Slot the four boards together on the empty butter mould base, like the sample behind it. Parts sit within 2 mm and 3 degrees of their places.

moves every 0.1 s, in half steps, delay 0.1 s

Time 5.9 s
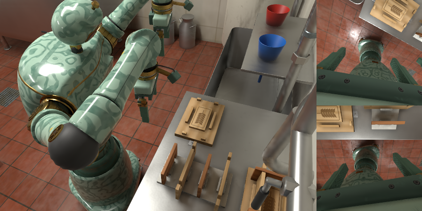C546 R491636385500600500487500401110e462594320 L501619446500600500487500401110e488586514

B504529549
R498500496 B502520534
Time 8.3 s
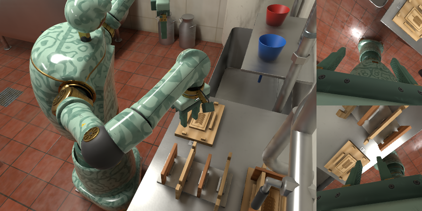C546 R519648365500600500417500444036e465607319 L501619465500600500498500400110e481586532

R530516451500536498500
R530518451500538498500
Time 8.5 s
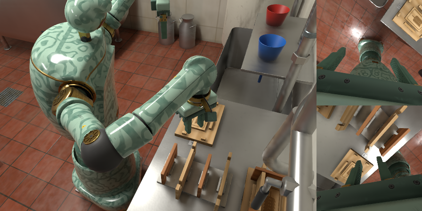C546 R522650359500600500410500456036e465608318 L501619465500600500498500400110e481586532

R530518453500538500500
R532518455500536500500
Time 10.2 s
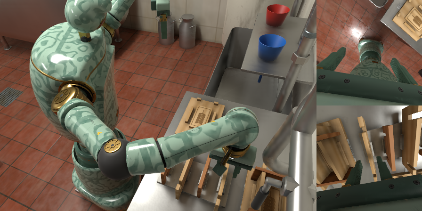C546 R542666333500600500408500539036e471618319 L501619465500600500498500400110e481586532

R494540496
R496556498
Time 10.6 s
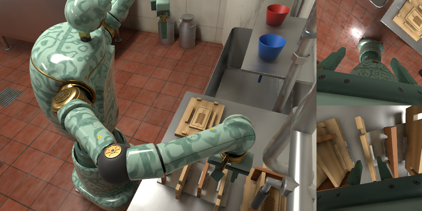C546 R541676333500600500408500539036e471623317 L501619465500600500498500400110e481586532

R498530500
hold
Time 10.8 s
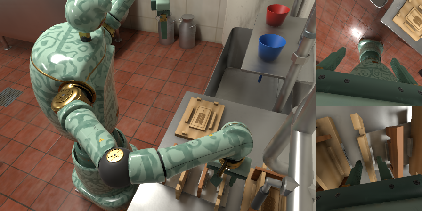C546 R541681333500600500408500539036e471625317 L501619465500600500498500400110e481586532

hold
R500498500
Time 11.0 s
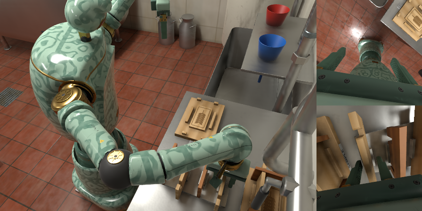C546 R541682333500600500408500539036e471625317 L501619465500600500498500400110e481586532

R500498500498500500464
hold
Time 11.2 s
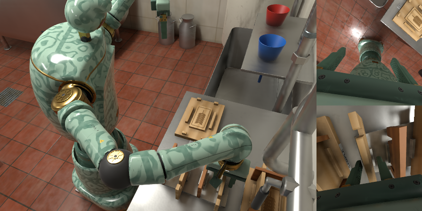C546 R541682333500600500408500539036e471625317 L501619465500600500498500400110e481586532

hold
R498500500
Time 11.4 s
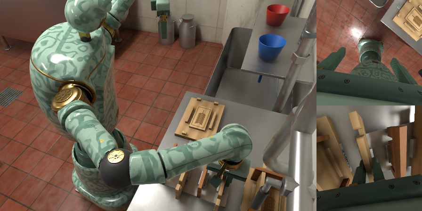C546 R541682333500600499408500539010e471625317 L501619465500600500498500400110e481586532

hold
hold
R498472500
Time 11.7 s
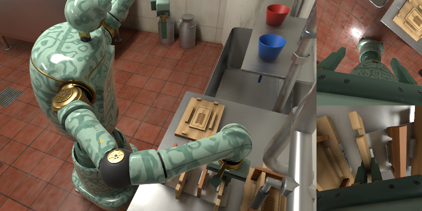C546 R541682333500600499408501539010e471625317 L501619465500600500498500400110e481586532

R498444504
R499420520
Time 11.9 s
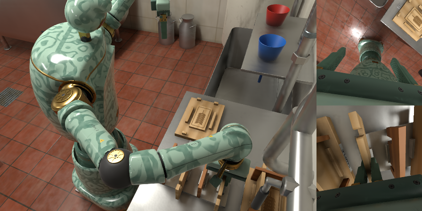C546 R541678332500600499408500539010e471623318 L501619465500600500498500400110e481586532

R498412542
R497426568
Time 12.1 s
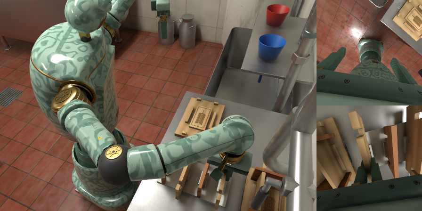C546 R541672334500600499408501539010e471620318 L501619465500600500498500400110e481586532

R498444590
R499464604
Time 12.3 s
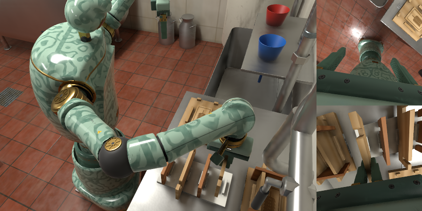C546 R541662344500600499408501539010e474615322 L501619465500600500498500400110e481586532

R499478608
R499488610
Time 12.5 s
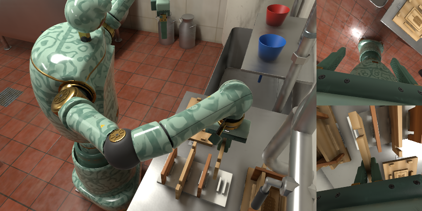C546 R542659355500600498408501539010e478613327 L501619465500600500498500400110e481586532

R497496612
R497502612
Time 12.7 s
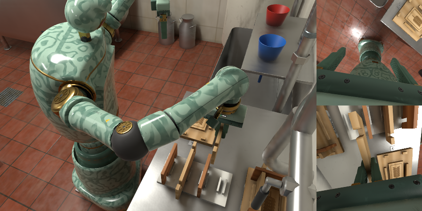C546 R542658367500600499408501539010e482612332 L501619465500600500498500400110e481586532

R499508610502500500500
R499520610
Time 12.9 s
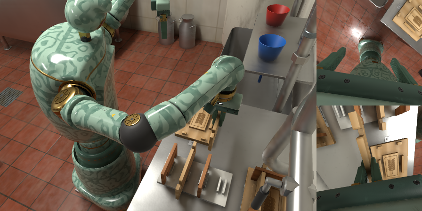C546 R542658376500600498408501539010e485612334 L501619465500600500498500400110e481586532

R499530602
R498546582
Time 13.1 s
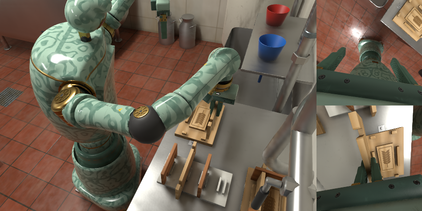C546 R542661391500600499408500540010e491614344 L501619465500600500498500400110e481586532

R499556556
R499552528
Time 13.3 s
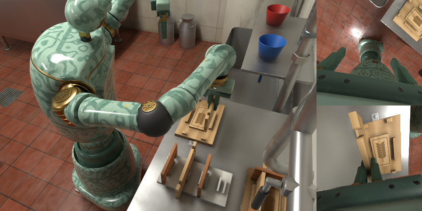C546 R542666399500600499408500539010e494618348 L501619466500600500498500400110e481586532

R500536508
R500516498
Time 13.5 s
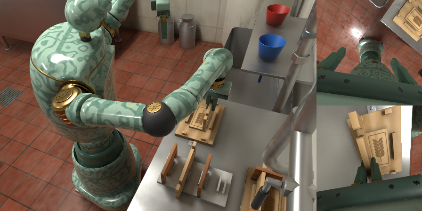C546 R542672401500600499408500540010e495620348 L501619465500600500498500400110e481586532

R500504498500500500500
hold
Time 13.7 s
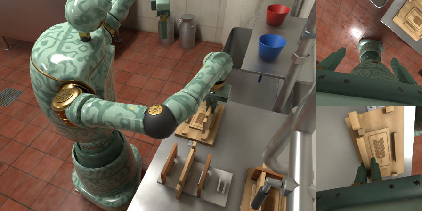C546 R542673401500600499408500539010e495621348 L501619465500600500498500400110e481586532

R498498500
R498498500
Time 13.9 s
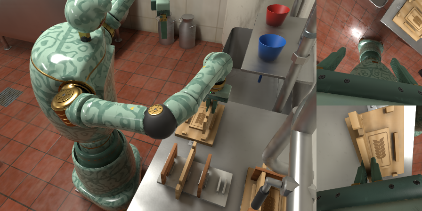C546 R542673401500600499408500539010e495621348 L501619465500600500498500400110e481586532

R502506500496500500500
R506514500492500502500
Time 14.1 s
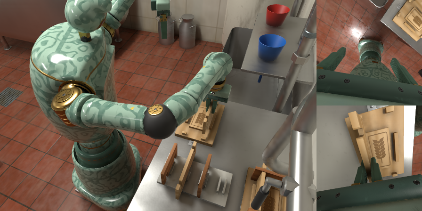C546 R543674401500600498408500540010e495621349 L501619465500600500498500400110e481586532

R504516500
R500514502496500500500
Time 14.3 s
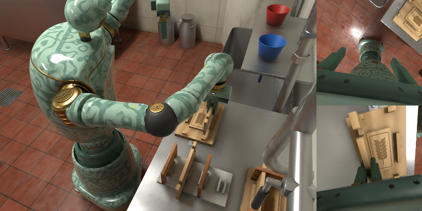C546 R543676401498600496408500539010e496621350 L501619466500600500498500400110e481586532

R500510502
R500508504502500500500
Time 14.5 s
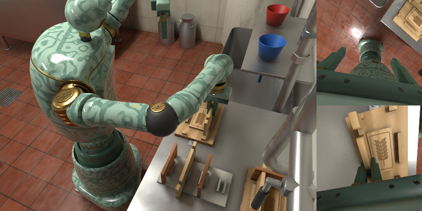C546 R543677401499600495408501540010e496622351 L501619465500600500498500400110e481586532

R498514500506500498500
R498518498508500498500
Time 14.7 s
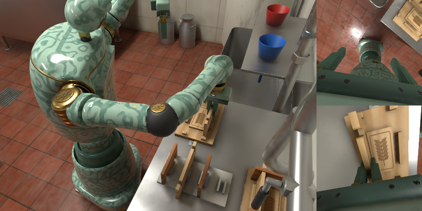C546 R543679401499600497408501540010e496623350 L501619465500600500498500400110e481586532

R498512498506500498500
hold
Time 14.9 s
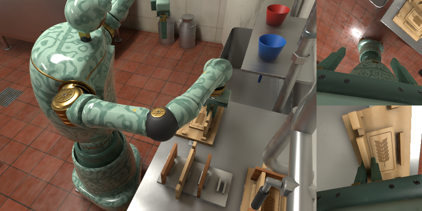C546 R543680401500600499408500540010e496624348 L501619465500600500498500400110e481586532

hold
hold
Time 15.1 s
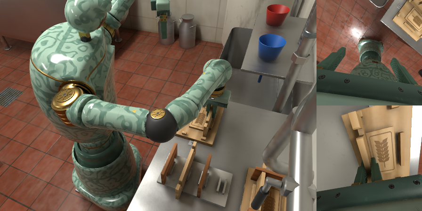C546 R543680401500600499408501540010e496624348 L501619466500600500498500400110e481586532

R498502500500500500526
hold
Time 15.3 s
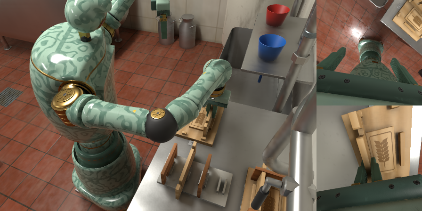C546 R543680401500600499408501540030e496625348 L501619465500600500498500400110e481586532

hold
hold
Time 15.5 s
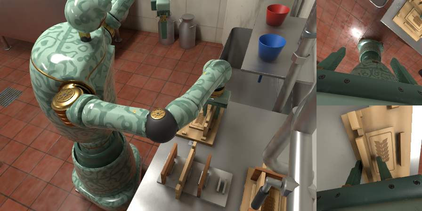C546 R543681401500600499408501540036e496625348 L501619465500600500498500400110e481586532

hold
R500498500
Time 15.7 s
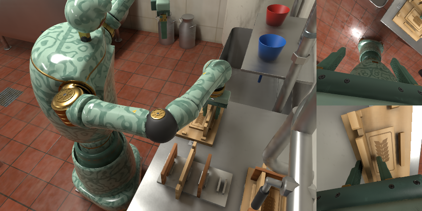C546 R543681401500600499408501540036e496625348 L501619465500600500498500400110e481586532

hold
hold
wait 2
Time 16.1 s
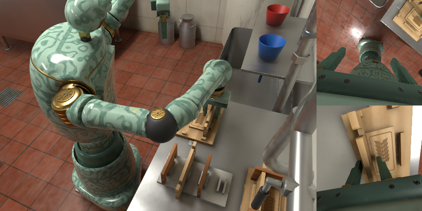C546 R543680401500600499408501540036e496625348 L501619465500600500498500400110e481586532

R498494500
R498472500
R496448496
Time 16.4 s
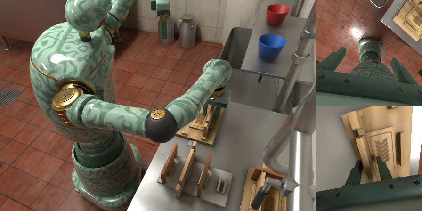C546 R543679401500600499408501540036e495623348 L501619465500600500498500400110e481586532

R485436475
R474436447
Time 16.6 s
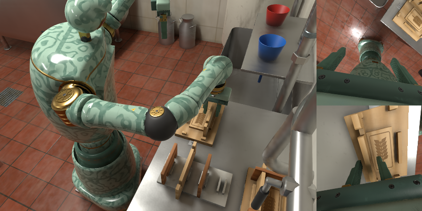C546 R543673401500600499408501539036e494619346 L501619466500600500498500400110e481586532

R465454426
R456472414
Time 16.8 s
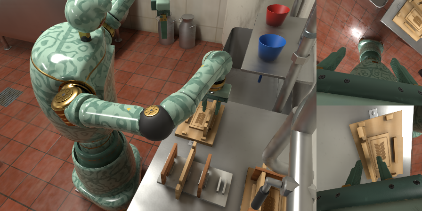C546 R539667394501600499408501540036e489616339 L501619466500600500498500400110e481586532

R454488410
R454494408
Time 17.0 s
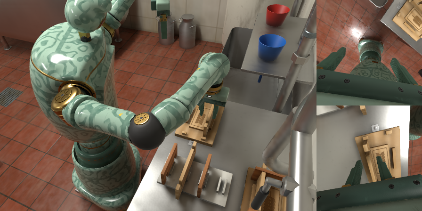C546 R535664384501600499408501540036e483616331 L501619465500600500498500400110e481586532

R452496406
R452498406
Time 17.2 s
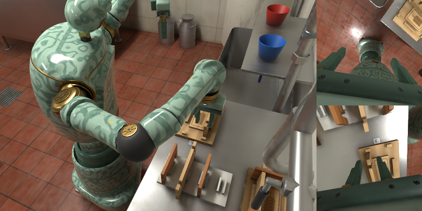C546 R530664375501600499408501540036e476616323 L501619465500600500498500400110e481586532

R452502406
R454504408
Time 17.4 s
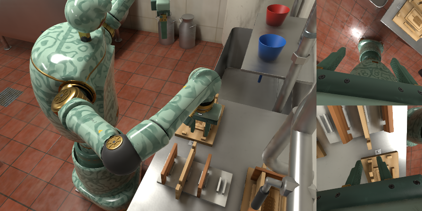C546 R524664365501600500408501539036e468618317 L501619465500600500498500400110e481586532

R456506412
R458508422
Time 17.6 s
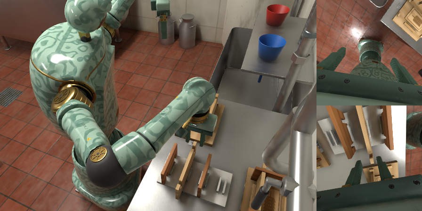C546 R519664355501600500408501539036e460619311 L501619465500600500498500400110e481586532

R471512443
R482512467
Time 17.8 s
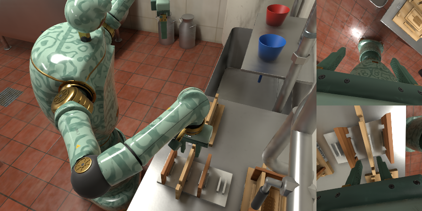C546 R516665349501600500408501539036e456621309 L501619465500600500498500400110e481586532

R491508484
hold
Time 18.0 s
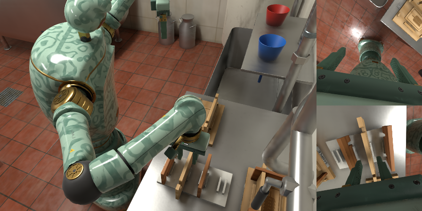C546 R514667345500600500408500540036e453622308 L501619465500600500498500400110e481586532

hold
hold
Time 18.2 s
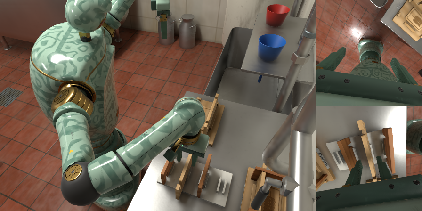C546 R514667344500600499408500540036e453622308 L501619465500600500498500400110e481586532

hold
R500520504
R502542506500498500500
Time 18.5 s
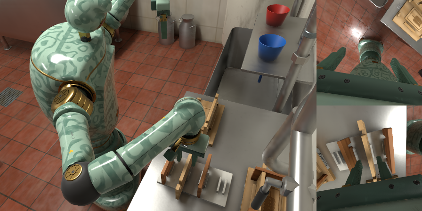C546 R514669344500600499408500540036e453623308 L501619465500600500498500400110e481586532

R502556504
R500558500
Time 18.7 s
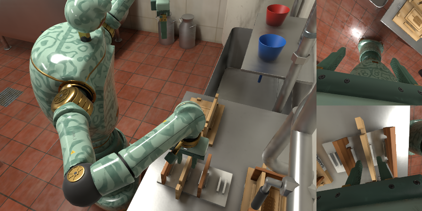C546 R514673345500600499408500539036e453624307 L501619465500600500498500400110e481586532

R498544500
R498526500
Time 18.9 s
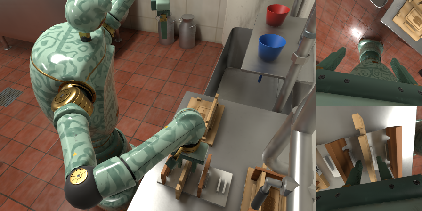C546 R514680345500600499408500539036e453627307 L501619465500600500498500400110e481586532

hold
R500502500
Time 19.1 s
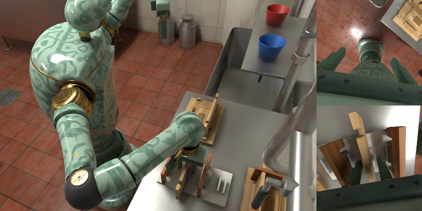C546 R514682345500600499408500539036e453627307 L501619465500600500498500400110e481586532

hold
R498500500500500500464
